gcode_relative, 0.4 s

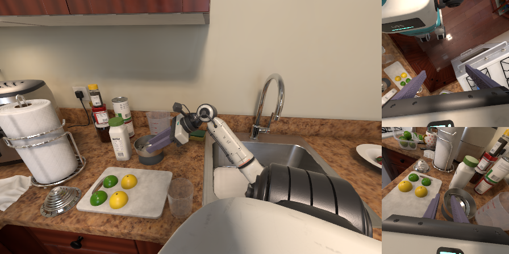R 481 -464 1020, 76 32 -57, 47 -87 14, 36. L 332 170 1332, 0 0 -100, 0 100 0, 128. Base. Head -63 29. Camera 111 -81 1380, 40 -78 -48, -89 -45 0

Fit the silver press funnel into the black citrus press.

T1 G91 G1 X23.1 Y9.6 Z-29.2
